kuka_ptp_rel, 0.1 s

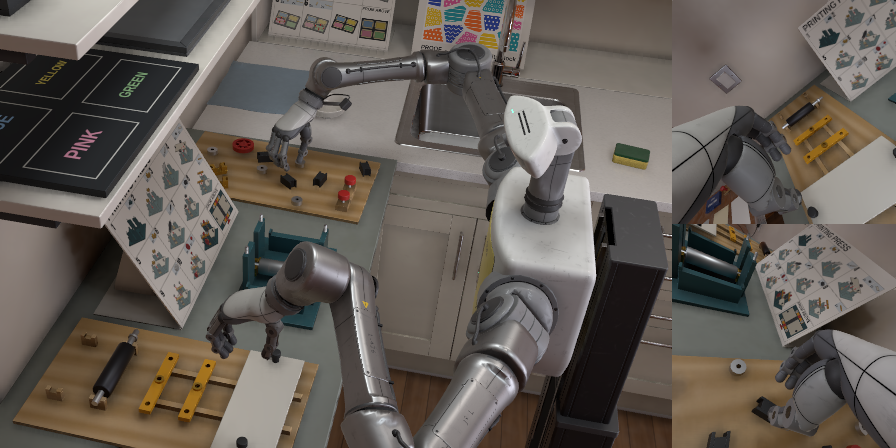R joints 58 90 -59 97 119 -54 -39, 612 -472 86, 0 0 -100, 63 78 0, 31, tips 15 27 134, 25 75 135, 6 75 135, -11 76 132. L joints 43 87 -16 143 78 -87 64, 499 312 232, 0 -1 -100, -100 7 -1, 46, tips 13 -20 134, 25 -82 136, 6 -82 135, -11 -83 131. Torso joints 724. Base. Camera 222 1268 1235, 12 -79 -60, -98 -20 6

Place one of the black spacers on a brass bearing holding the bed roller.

R: PTP_REL {A1 0.01, A2 -0.05, A3 -0.01, A4 -0.06, A5 -0.02, A6 -0.02, A7 0.00}
R: GRIP(31.3)
L: PTP_REL {A1 -1.87, A2 0.59, A3 0.50, A4 -0.14, A5 -0.49, A6 1.04, A7 0.14}
L: GRIP(46.5)
